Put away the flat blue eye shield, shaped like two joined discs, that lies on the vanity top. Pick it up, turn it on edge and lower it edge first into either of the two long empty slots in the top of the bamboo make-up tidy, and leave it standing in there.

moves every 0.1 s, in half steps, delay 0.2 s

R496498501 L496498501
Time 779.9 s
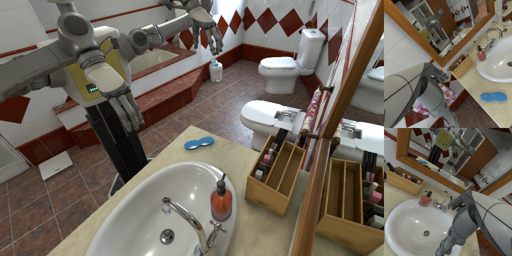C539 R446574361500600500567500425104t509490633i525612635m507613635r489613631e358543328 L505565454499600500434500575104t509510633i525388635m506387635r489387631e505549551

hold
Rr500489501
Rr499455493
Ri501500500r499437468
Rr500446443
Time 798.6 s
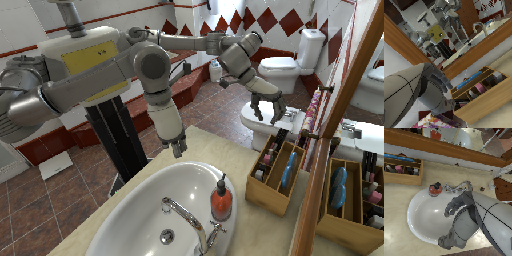C539 R476593354481585549531552421065t512510634i526591636m507591635r489543571e389552339 L554607384515598490419518556026t515471634i525428636m507429635r488428631e520572491

hold
hold
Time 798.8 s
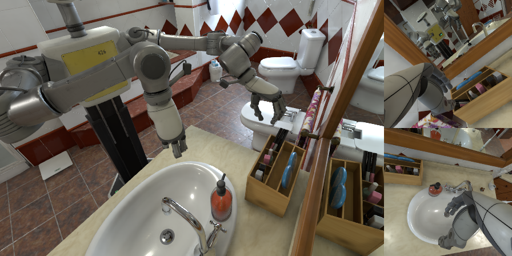C539 R476593354481585549531552421065t512510634i526591636m507591635r489543571e389552339 L554607384515598490419518556026t515471634i525428636m507429635r488428631e520572491

hold
hold
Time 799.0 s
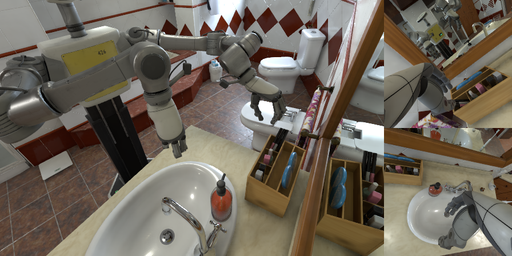C539 R476593354481585549531552421065t512510634i526591636m507591635r489543571e389552339 L554607384515598490419518556026t515471634i525428636m507429635r488428631e520572491

done
